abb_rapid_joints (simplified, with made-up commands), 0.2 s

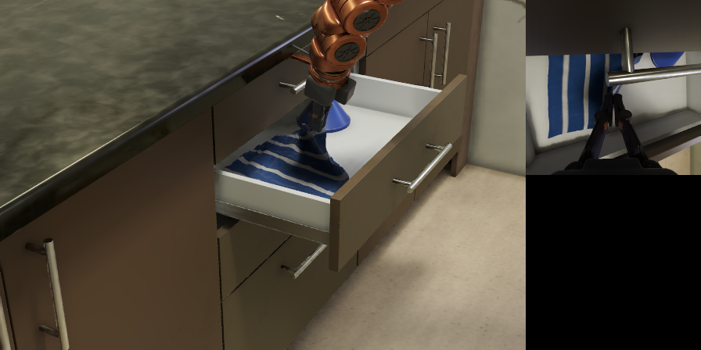R joints -96 24 10 14 -42 16 49, 247 665 117, 44 9 -89, 76 -58 31, 2. Torso joints 515. Camera -1191 815 779, 88 -3 -47, -4 -100 -2
MoveAbsJ [-96.4,24.3,9.7,13.7,-42.2,15.9,49.3], v10, fine, tool0;
g_MoveTo 1.6;
Set_torso [514.9];

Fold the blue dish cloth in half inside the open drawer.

MoveAbsJ [-96.1,24.1,9.3,13.9,-42.4,15.5,48.0], v40, fine, tool0;
g_MoveTo 0.0;
